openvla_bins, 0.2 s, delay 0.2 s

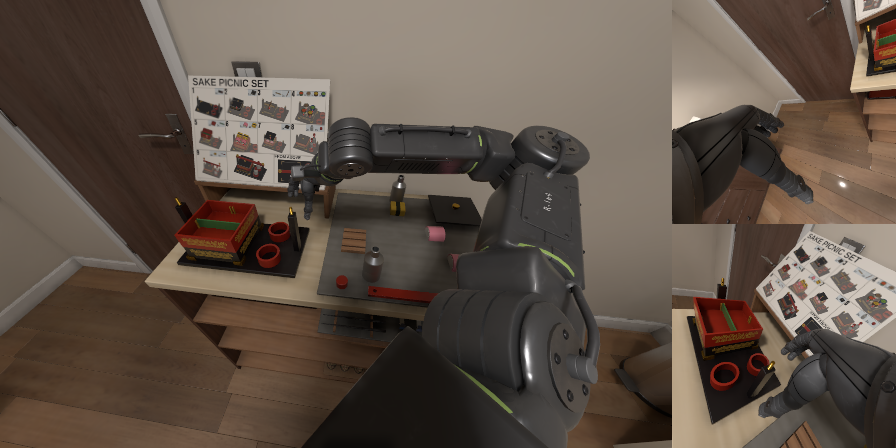R -81 -47 505, -27 74 61, -47 -66 59, 70, tips 12 -2 105, 20 80 106, 5 81 105, -8 34 55, -18 33 50. L -506 147 87, 0 74 68, 67 50 -54, 81, tips 13 10 103, 18 -89 104, 3 -90 105, -11 -90 102, -24 -88 86. Base. Head -42 43. Camera 1331, 0 -74 -68

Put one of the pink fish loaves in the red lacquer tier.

166 134 134 131 114 110 221 128 128 128 128 128 128 128 128 128 128 128 128 128 128 128 128 128 128 128 128 128 255 128 128 128 128 128 128 128 128 128 128 128 128 128 128 128 128 128 128 128 128
